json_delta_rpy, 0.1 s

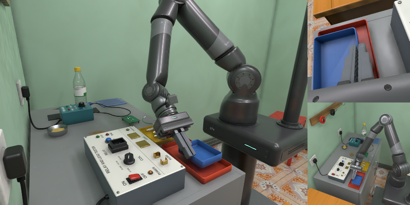R 437 126 42, 0 81 -59, 100 0 0, 3. Camera 765 473 329, -50 -82 -29, -85 52 0

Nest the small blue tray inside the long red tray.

{"arm": {"position": {"x": -0.9, "y": 1.7, "z": -1.5}, "grip": 0.03}}
